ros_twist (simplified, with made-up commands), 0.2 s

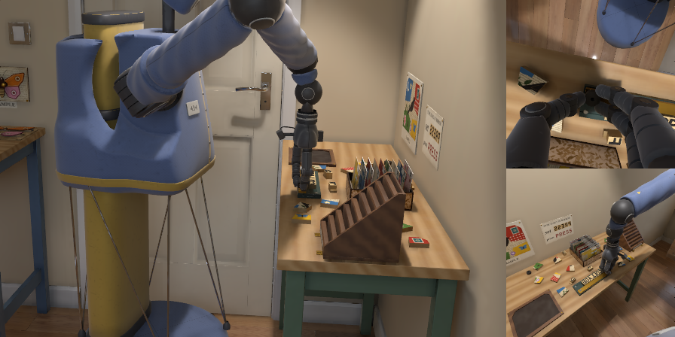R 526 -135 866, 0 0 -100, -33 94 0, 14, tips 0 -19 176, 15 17 178, -15 18 177. Base. Camera 824 -1874 1414, -24 93 -28, 97 26 3

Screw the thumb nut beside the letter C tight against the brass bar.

twist: {linear: {x: -0.006, y: -0.002, z: -0.002}, angular: {x: -0.01, y: -0.01, z: -1.83}}
gripper: {position: 0.000}
thumb: {thumb_x: 0.000, thumb_y: 0.000, thumb_z: 0.000}
index: {index_x: 0.000, index_y: 0.000, index_z: 0.000}
middle: {middle_x: 0.000, middle_y: 0.000, middle_z: 0.000}
cmd_vel: {linear: {x: 0.000, y: 0.000}, angular: {z: 0.00}}
